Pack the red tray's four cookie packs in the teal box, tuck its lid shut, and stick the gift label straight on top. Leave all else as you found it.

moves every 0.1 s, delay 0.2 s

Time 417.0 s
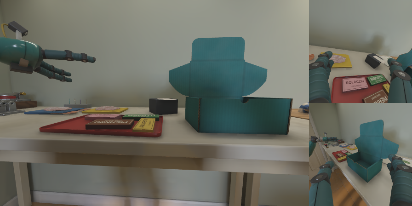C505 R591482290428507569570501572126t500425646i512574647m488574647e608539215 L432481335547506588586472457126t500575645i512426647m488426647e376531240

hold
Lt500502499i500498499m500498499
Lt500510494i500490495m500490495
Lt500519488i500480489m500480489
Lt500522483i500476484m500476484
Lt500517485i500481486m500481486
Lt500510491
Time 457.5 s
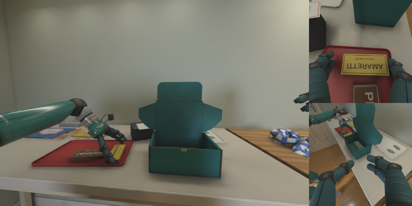C505 R583509304431553549557500582030t500476646i512523647m488523647e619525219 L459558351566575505502505400126t500575644i512430647m488430647e408521275

Lt500492502
hold
Lt500494502i500504500m500504500
L499505501t500496502i500512500m500512500
L499504501i500512500
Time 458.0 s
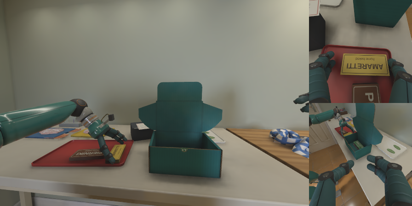C505 R583509304431553549557500582030t500476646i512523647m488523647e619525219 L459559351566575504502504400126t500575644i512430647m488430647e409520275

Lt500493503i500498500m500498500
Lt500489504i500496501m500496501
Lt500485504i500500502m500500502
L499502500
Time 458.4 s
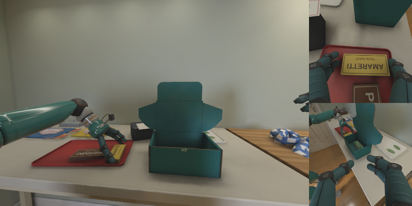C505 R583509304431553549557500582030t500476646i512523647m488523647e619525219 L459559352566575504501504400119t500575644i512440647m488439647e409520275

L499489501502497501500
L500472502503492500500
L505454499503486498500
L510449494503479497500
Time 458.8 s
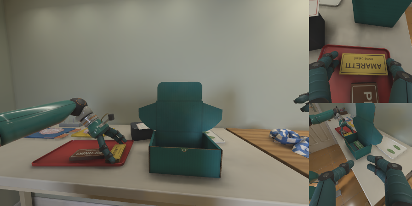C505 R583509304431553549557500582030t500476646i512523647m488523647e619525219 L459557351565576505503504400116t500572645i512439649m488439649e407520275

L516462487503475497500t500490502i500502500m500503500
L521476481503473497500i500503499
L524483478502472496500t500500498i500498498m500498498
L525486477502472496500t500501498i500499498m500498498
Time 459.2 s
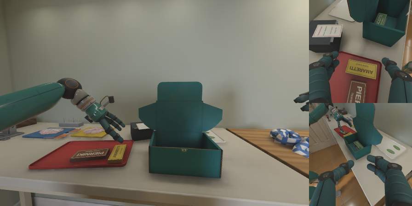C505 R583509304431553549557500582030t500476646i512523647m488523647e619525219 L463539348563573527531508405103t500560648i512440649m488440649e400524268

L526488478503472496500t500500498i500501499m500499498
L529489479503471497500m500502499
L538492485500472498500t500500499i500499500m500499500
L550495492498473499500t500496500i500502500m500502500
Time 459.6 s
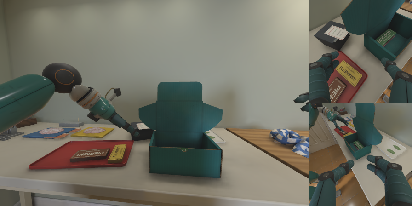C505 R583509304431553549557500582030t500476646i512523647m488523647e619525219 L474531338546567558572509432101t500559646i512442647m488440647e404535262

L558499499497476501500t500499500i500501500
L560503504495479502500t500498500i500502500
L561505506494481502500t500495501i500505501m500505501
L559505507495483502500t500500501i500501500m500501500
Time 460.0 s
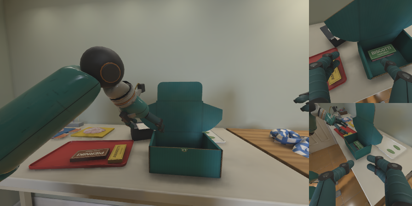C505 R583509304431553549557500582030t500476646i512523647m488523647e619525219 L493529335525568569591506460097t500557646i512443647m488442647e425535268

L547504505496486501500t500503500i500499500e553476506
L534503503497490501500i500498499
L517502502498495500500t500502499
L505501501
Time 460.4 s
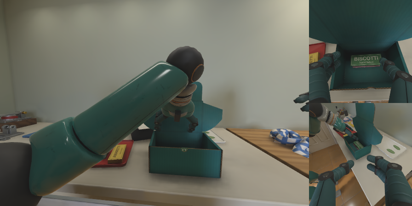C505 R583509304431553549557500582030t500476646i512523647m488523647e619525219 L517531338506574567599506485095t500556646i512444647m488444647e454526273

hold
hold
L485500499500508500500t500504500i500496500m500496500
L469500498500516500500t500512500i500488500m500488500
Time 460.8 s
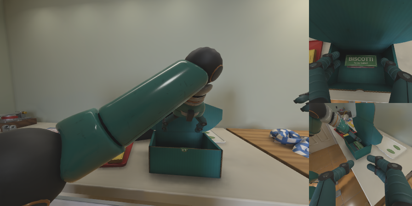C505 R583509304431553549557500582030t500476646i512523647m488523647e619525219 L522531338503575566599506489098t500558646i512443646m488443647e459523274

L453501497499522500500t500510500i500488500m500488500
L445501497499526499500t500508500e432518495
L442502498500529499500t500503500e428513492
L442503499500529500500
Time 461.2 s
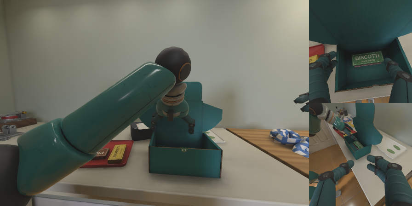C505 R583509304431553549557500582030t500476646i512523647m488523647e619525219 L510531337516576564595506469117t500568646i512433647m488433647e444529273

L442506503499529500500
L443508507500529499500
L444513511500529499500
L444516515500528499500
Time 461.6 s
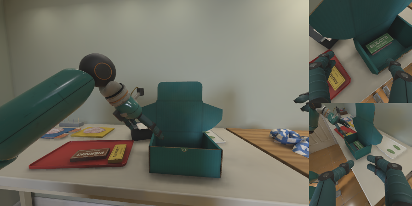C505 R583509304431553549557500582030t500476646i512523647m488523647e619525219 L485533337541576551572507431123t500571646i512430646m488431647e414533268

L445518517500528500500
L449518517500527500500
L459515514500522500500
L470511510500516500500
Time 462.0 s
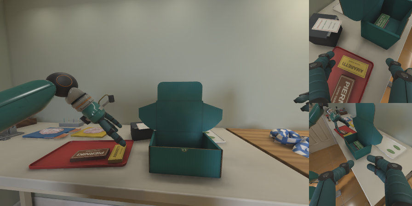C505 R583509304431553549557500582030t500476646i512523647m488523647e619525219 L461540343559575528537506407123t500571646i512430646m488431647e398528264

L485507505501509500500
hold
L500501500
L500500500
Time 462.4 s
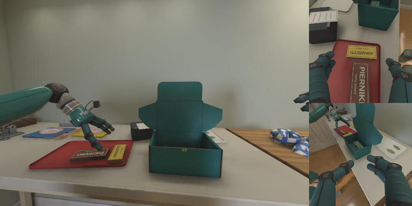C505 R583509304431553549557500582030t500476646i512523647m488523647e619525219 L447545347565575513512506401123t500571646i512430646m488431647e397521268

L502501500
L511507502
L521513503500501500500
L525517504500502500500
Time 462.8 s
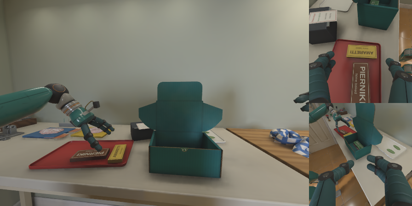C505 R583509304431553549557500582030t500476646i512523647m488523647e619525219 L448545347565575513512507401123t500571646i512430646m488431647e397521268

L523519504
L517519503
L511517503500500501500
L505511505
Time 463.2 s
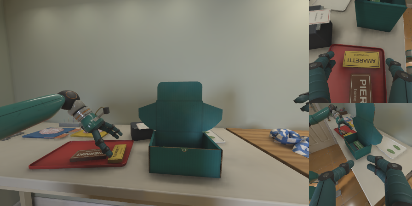C505 R583509304431553549557500582030t500476646i512523647m488523647e619525219 L458553349565575511510506401123t500571646i512430646m488431647e404525270

L502505507500500500500
L500504506
L499505505
L499506504
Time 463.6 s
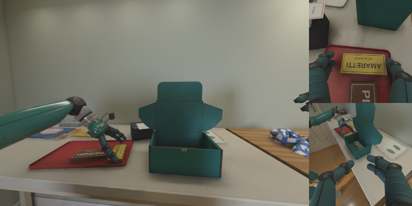C505 R583509304431553549557500582030t500476646i512523647m488523647e619525219 L460557351565575511510506401123t500571646i512430646m488431647e407524272

L499506502
L500504501
L500503500
Lt500499500
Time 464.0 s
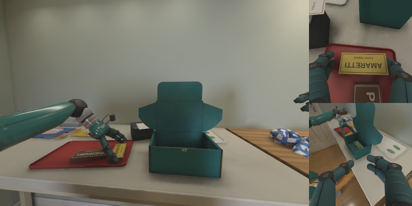C505 R583509304431553549557500582030t500476646i512523647m488523647e619525219 L460559353565575511510506401124t500571645i512430646m488431647e408523273

hold
Lt500494500i500505500m500504500
L500501500t500487500i500512500m500512500
L500499500i500511500
Lt500498501i500501500m500502500
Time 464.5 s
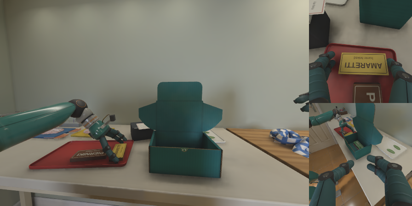C505 R583509304431553549557500582030t500476646i512523647m488523647e619525219 L460559353565575511510506401120t500570645i512434647m488431646e408523273

Lt500497502i500501501m500502501
Lt500493502i500504501m500506502
L500497500t500491501i500507501m500507501
L500485500500497500500m500508501
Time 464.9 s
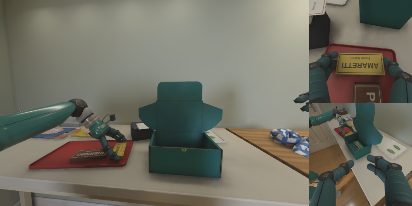C505 R583509304431553549557500582030t500476646i512523647m488523647e619525219 L460559353565575511510506401106t500562646i512440647m488437647e408523273

L501469499500493499500t500493500i500504500m500509501
L504456495501487498500t500493500i500503500m500510501
L509453491501482498500t500492500i500503500m500511501
L515462485502477497500t500491501i500504500m500511501
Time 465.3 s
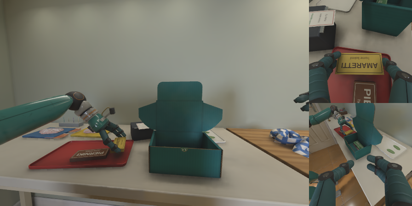C505 R583509304431553549557500582030t500476646i512523647m488523647e619525219 L461547352564575519521507402100t500559646i512446648m488438647e404524271

L521475480503474497500
L524484476503473496500
L525486476503473496500
L526488477503473496500
